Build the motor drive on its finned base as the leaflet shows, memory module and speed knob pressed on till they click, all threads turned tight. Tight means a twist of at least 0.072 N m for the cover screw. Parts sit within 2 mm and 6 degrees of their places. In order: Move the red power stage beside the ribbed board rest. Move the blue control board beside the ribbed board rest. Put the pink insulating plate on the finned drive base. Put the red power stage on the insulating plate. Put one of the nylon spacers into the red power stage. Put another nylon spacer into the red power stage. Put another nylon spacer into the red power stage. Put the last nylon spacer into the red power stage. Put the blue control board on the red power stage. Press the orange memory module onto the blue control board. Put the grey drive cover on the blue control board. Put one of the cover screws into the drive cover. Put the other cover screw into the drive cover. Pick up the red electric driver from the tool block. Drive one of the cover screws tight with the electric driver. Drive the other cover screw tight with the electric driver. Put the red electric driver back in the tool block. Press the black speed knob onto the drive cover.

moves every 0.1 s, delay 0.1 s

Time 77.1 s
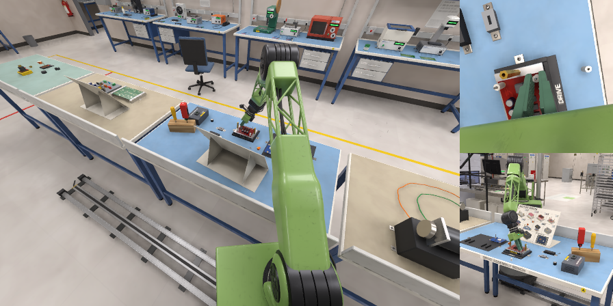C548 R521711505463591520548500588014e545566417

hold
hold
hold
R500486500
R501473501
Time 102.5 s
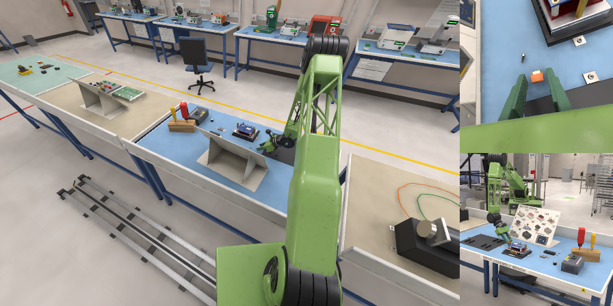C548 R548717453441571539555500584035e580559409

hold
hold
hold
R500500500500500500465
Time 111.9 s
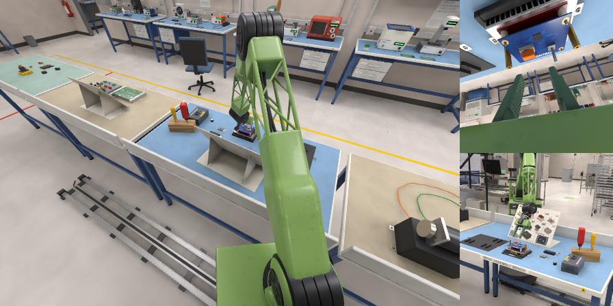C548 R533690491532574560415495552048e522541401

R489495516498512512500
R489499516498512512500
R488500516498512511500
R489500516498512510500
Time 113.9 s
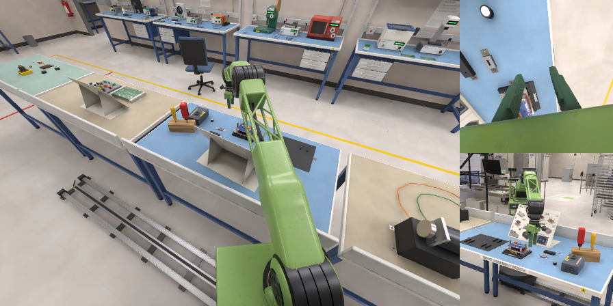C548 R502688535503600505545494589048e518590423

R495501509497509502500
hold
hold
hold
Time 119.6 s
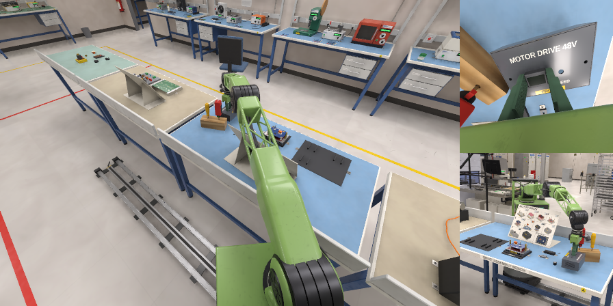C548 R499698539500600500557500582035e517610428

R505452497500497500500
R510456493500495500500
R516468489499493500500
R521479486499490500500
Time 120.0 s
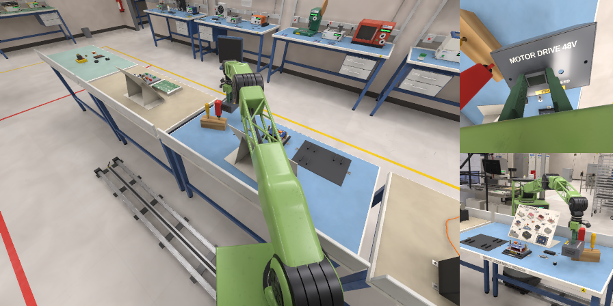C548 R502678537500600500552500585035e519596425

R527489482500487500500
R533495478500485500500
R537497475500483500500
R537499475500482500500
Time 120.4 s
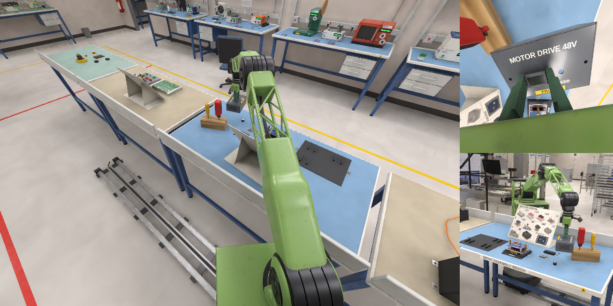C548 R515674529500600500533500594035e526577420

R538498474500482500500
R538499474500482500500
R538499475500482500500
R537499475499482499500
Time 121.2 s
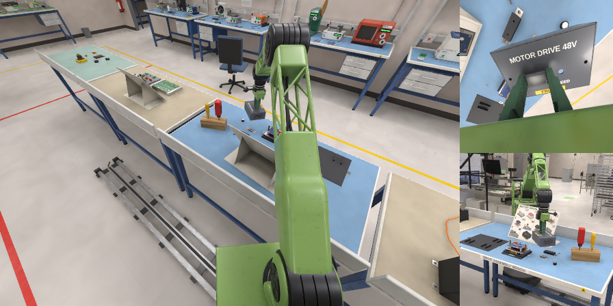C548 R548674505500600501476499597035e546550408

R538499474499482500500
R538499474500482500500
R538499475500483500500
R538499475500483500500
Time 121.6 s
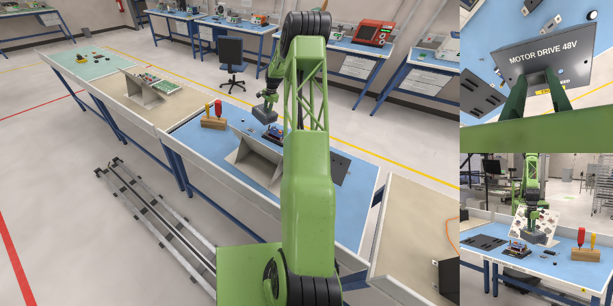C548 R565674494500600501450499587035e556542402

R537500474500482500500
R536500475500482499500
R532503479499485499500
R526507483499488500500
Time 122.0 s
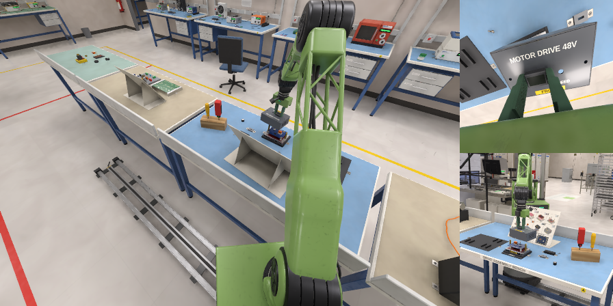C548 R582674483500600501429500570035e567536397

R517511489500492500500
R509512493500496500500
R503508498
hold
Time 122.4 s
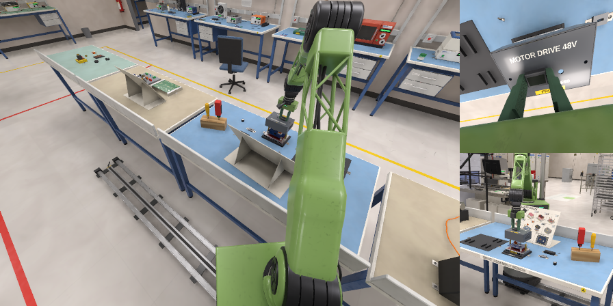C548 R588679478500600500422500562035e572536396

hold
hold
R500511500
R499522499
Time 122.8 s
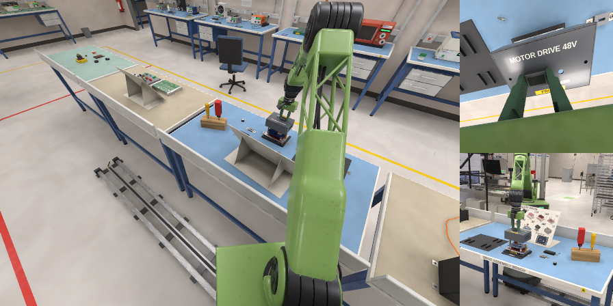C548 R588680478500600500422500562035e572536396

R500527500500500501500
R500524500
R500521500
R500518500
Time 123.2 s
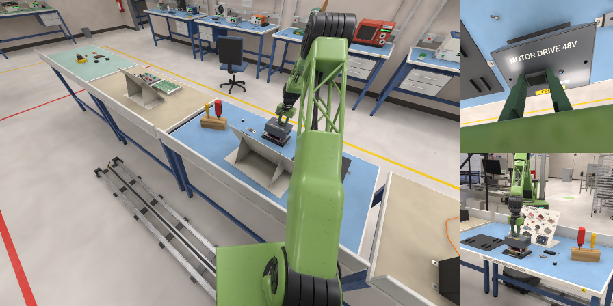C548 R588691478499600500422500562035e573543401

R500510500
hold
hold
hold
R500500500
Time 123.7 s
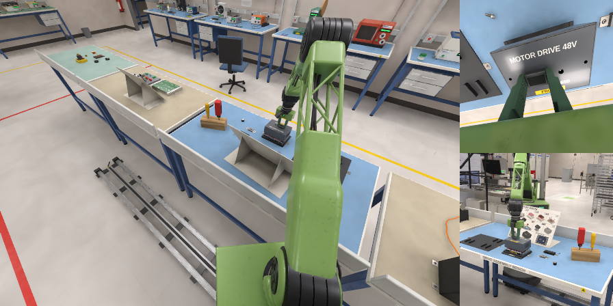C548 R588695478499600500422500562035e574546403

R500502500
R500504500
R500505500
R500504499
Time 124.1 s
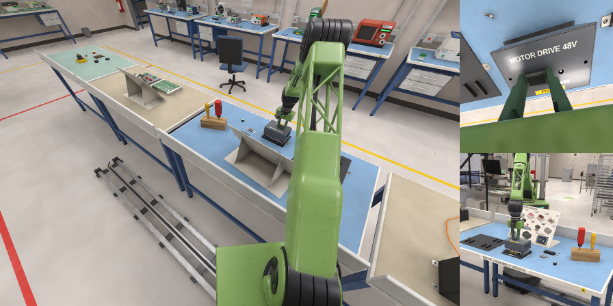C548 R588697478499600500422500562035e574547403

R500504500
R500504500
R500504500
R500503500
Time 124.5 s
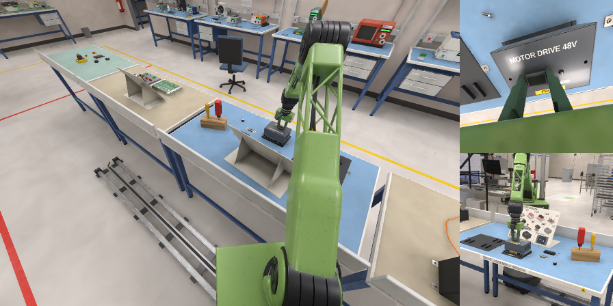C548 R588699478499600500422500562035e574548404

hold
hold
R500500500
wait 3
R500500500500500500513
hold
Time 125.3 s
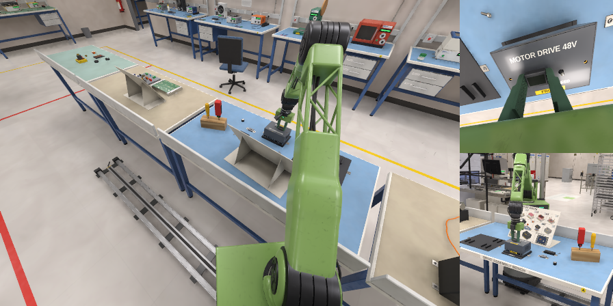C548 R588699478499600500422500562036e574548404

hold
hold
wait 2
R500492500
R500485500
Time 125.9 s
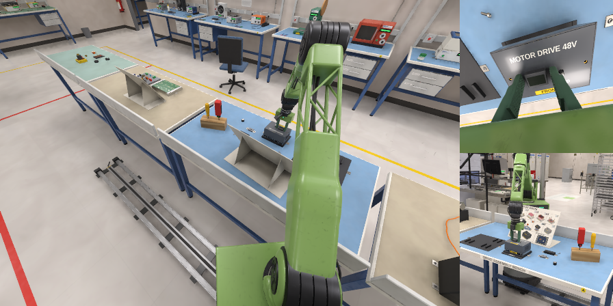C548 R588699478499600500422500562048e574548404

R500488499
hold
R501501500
hold
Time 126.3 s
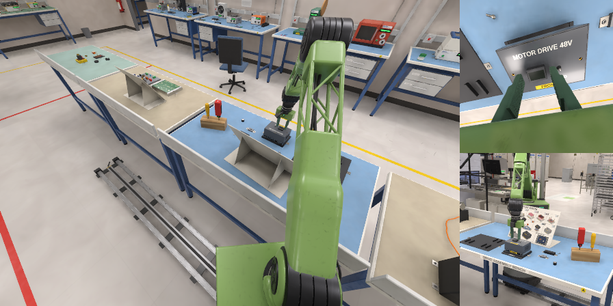C548 R588695478499600500422500562048e574546402

R500499500
hold
hold
R499500501
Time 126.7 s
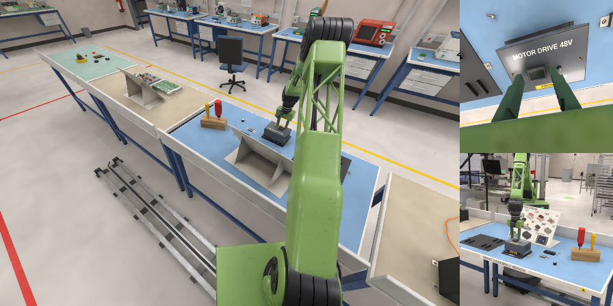C548 R588695478499600500422500562048e574546402

hold
hold
hold
R500490498500503500468
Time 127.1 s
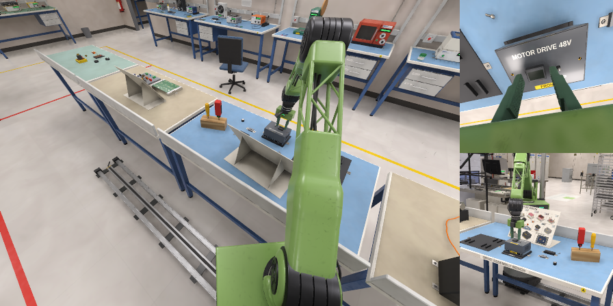C548 R588695478499600500422500562048e574546403

R500480496500507500500
R499480493500512500500
R499486491500518500500
R498493488500525500500
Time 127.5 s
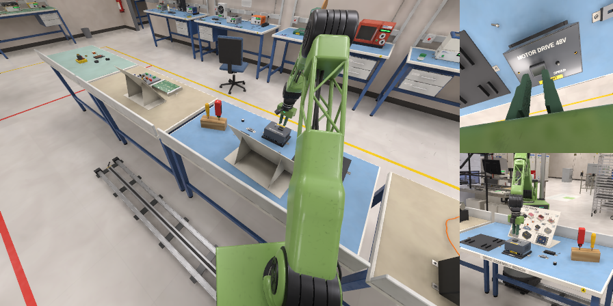C548 R588688476499600500432499573016e573541399

R498495484500530500500
R498498484500532500500
R498500483499532500500
R497500483499533500500
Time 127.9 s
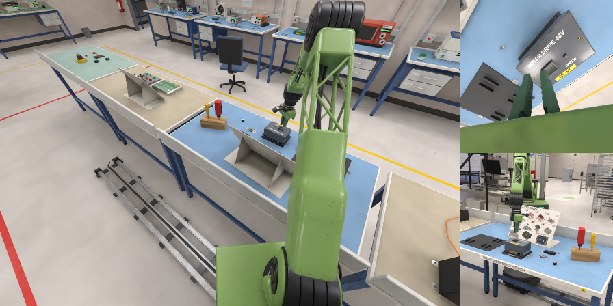C548 R587686469500600500471499596016e572536396

R497500483500533500500
R498500482500533500500
R498500483500533500500
R498500483499533500500
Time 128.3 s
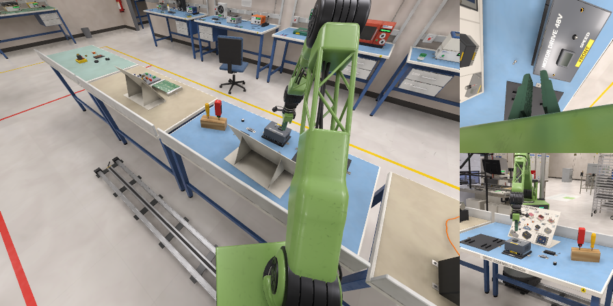C548 R586686462500600500522500597016e572532393

R498500483499533500500
R498500483500534500500
R497500483500533500500
R497502484500531500500
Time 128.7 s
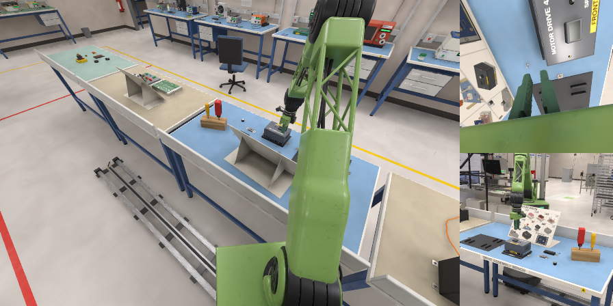C548 R585686454500600500568500573016e572528390

R498506485500529500500
R499513488499524500500
R499520491499518500500
R499530494500513500500
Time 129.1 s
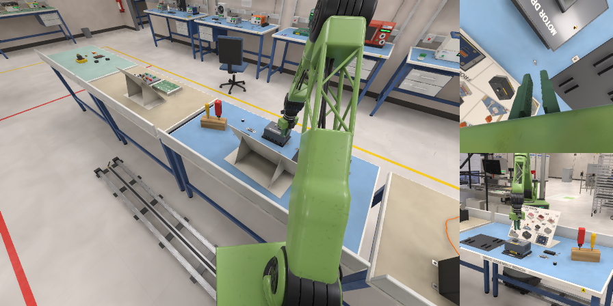C548 R584690448500600500591500540016e572528389

R499537495500509500500
R500541498500505500500
R500541499
R500532499
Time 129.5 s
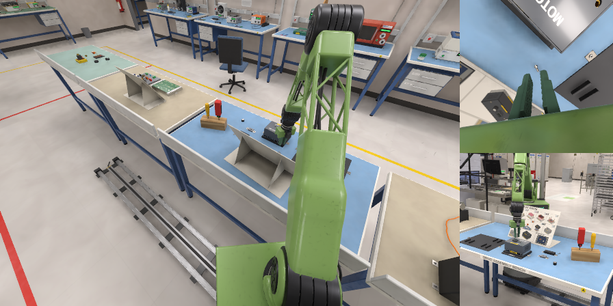C548 R584707446500600500596500529016e574538397

R500522500
R500511500
R500504500
hold
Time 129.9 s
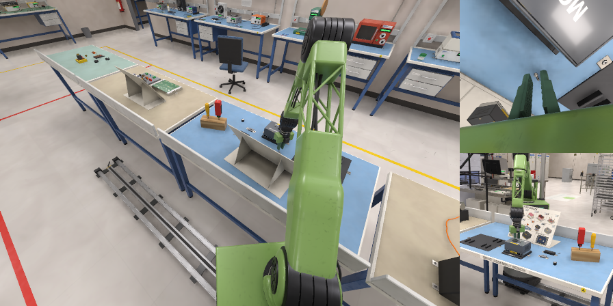C548 R584716446500600500596500529016e575546402

hold
R498509500500501500500
R497517499
R498517500500501499500
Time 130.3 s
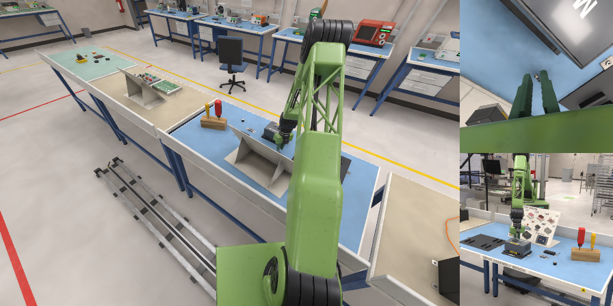C548 R583718446500600500596500528016e575547403

R499511500
hold
R500502500
hold
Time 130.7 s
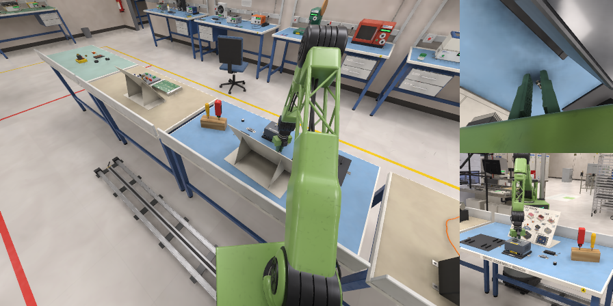C548 R583723446501600500596499528016e574551406

hold
R500500500500500500484
hold
hold
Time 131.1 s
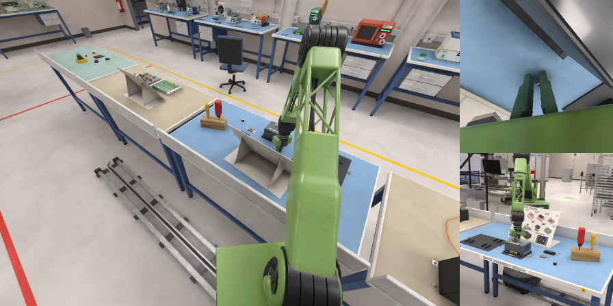C548 R583722446501600500596499528009e574551406

hold
hold
hold
R500486500
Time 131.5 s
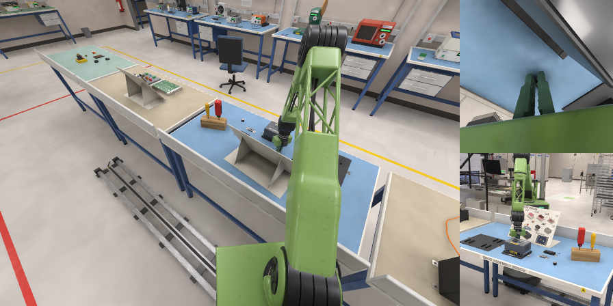C548 R583723446501600500596499528008e574551406

R500470500
R500458500500499500500
R500454501500497500500
R500458502500493498500
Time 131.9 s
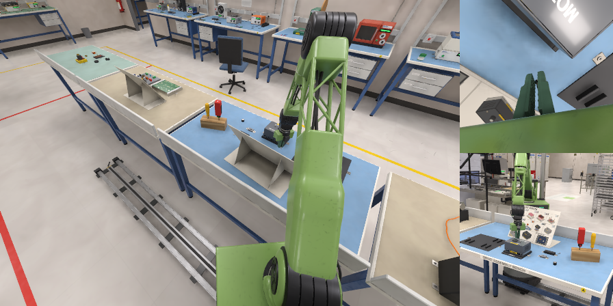C548 R583708446501600500596499529008e573542400

R500466504500488496500
R500477507499482494500
R499484509499477492500
R499492511498472491500
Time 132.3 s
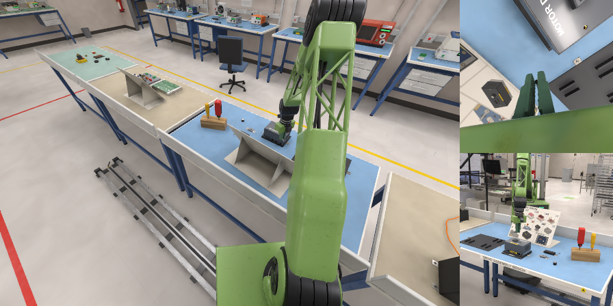C548 R583695448508600501586493550008e569531393

R499497512497468489500
R499499512496467488500
R499499512494467488500
R499499512492467488500
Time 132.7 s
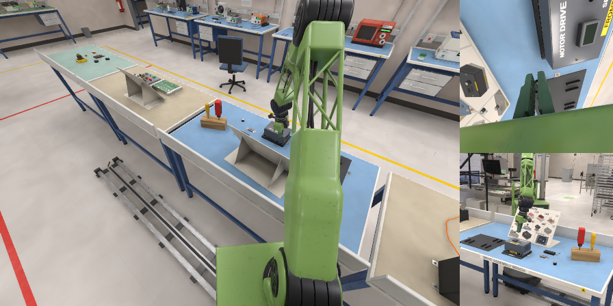C548 R582693454523597503551486585008e562531394

R499500512491467488500
R499499512490468488500
R499499513489469488500
R499499512488469487500
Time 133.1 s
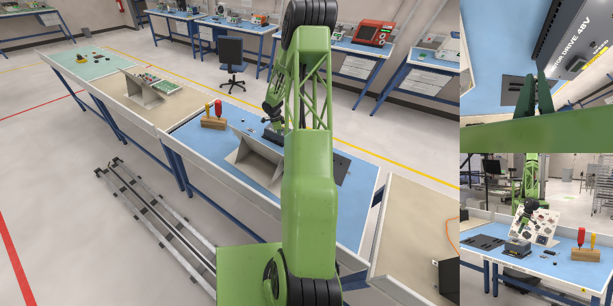C548 R582693459539592504501495600008e555535397

R498498512487470487500
R499498512485471487500
R499498512484471487500
R498498512483472487500
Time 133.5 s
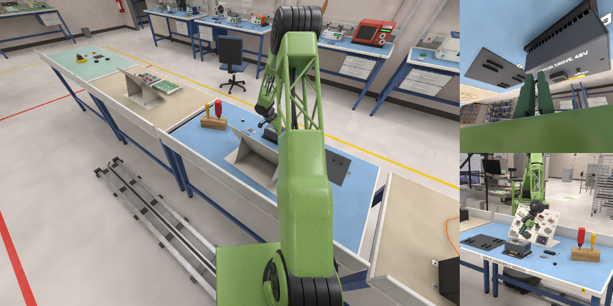C548 R581692464553584506457521588008e548539400

R498497512481473487500
R498499512480474486500
R498498511480475486500
R498497512479475486500
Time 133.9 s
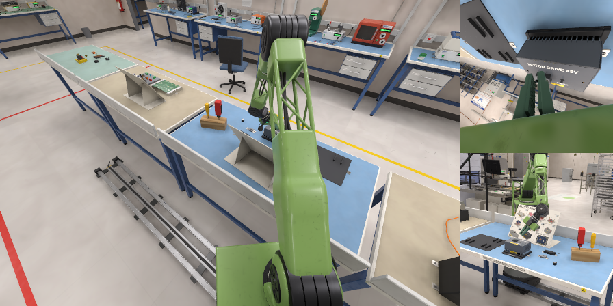C548 R581691470567574508434554553008e541545404

R498498512477476486500
R498498512476478486500
R498497512475479486500
R498497511474480486500
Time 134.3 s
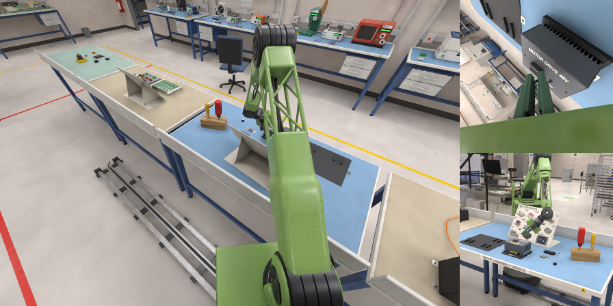C548 R580690475578562509437578504008e536551408

R498497512474481486500
R498497512473482486500
R497497512472483485500
R497497511472484485500
